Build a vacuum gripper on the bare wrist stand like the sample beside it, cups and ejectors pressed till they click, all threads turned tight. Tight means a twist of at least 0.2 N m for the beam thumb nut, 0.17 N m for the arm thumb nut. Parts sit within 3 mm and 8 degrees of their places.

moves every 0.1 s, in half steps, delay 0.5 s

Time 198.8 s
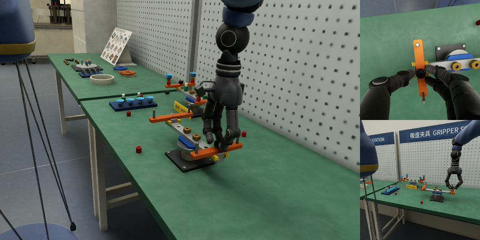C522 R530579413500600500455500590024t500476676i515523678m485523678e485459322

R497496503500404500500
R496496501499404499500
R496498501499406499500
R496498501500406500500
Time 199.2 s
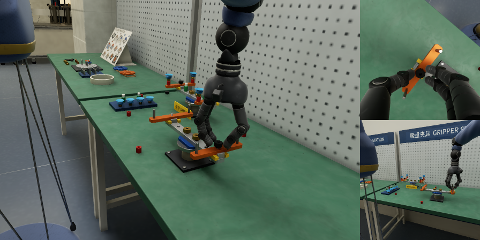C522 R530578413500600500407500537024t500476676i515523678m485523678e485459322

R496496504500404500500
R497494503500404500500
R497496503500404500500
R496496501500404500500
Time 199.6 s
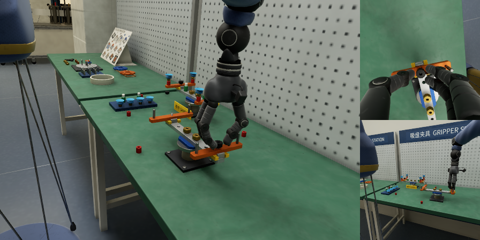C522 R530578414500600500406500466024t500476676i515523678m485523678e485460322

R494498500499404499500
R494498500499404499500
R496498501500404500500
R497498500499406501500
